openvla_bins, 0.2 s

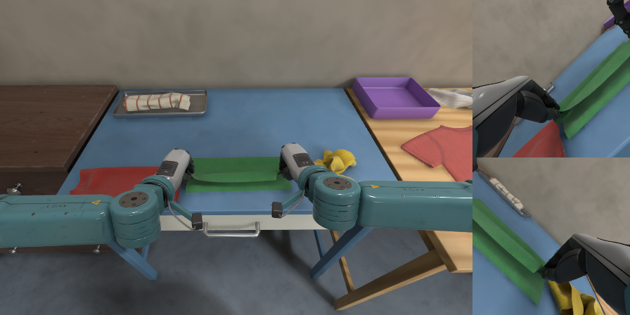R 121 28 568, -5 28 96, -11 -95 28, 0, tips 13 36 125, 17 49 125, 4 48 126. L -120 38 554, 5 24 97, -9 97 -23, 0, tips 15 -42 125, 21 -53 126, 5 -48 126. Base. Head 0 49. Camera 1269, 0 -66 -75

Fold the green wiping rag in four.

128 138 128 122 130 130 0 128 128 128 128 128 128 128 128 128 128 140 127 125 127 126 0 128 128 128 128 128 128 128 128 128 128 128 128 128 128
